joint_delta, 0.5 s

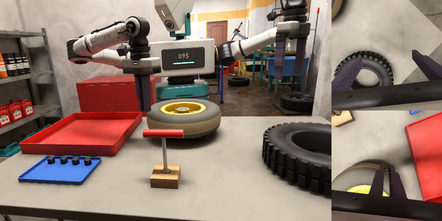R joints 105 41 -88 97 103 -100 -81, 465 -191 996, 0 0 -100, -67 -74 0, 12. L joints 122 52 -98 88 -71 108 -111, 463 316 1078, 0 0 -100, -52 85 0, 128. Torso joints 304. Base. Camera 1179 -169 1197, -95 6 -29, 8 99 -6

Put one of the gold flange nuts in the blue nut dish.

R488601461429457509787497 B500500500
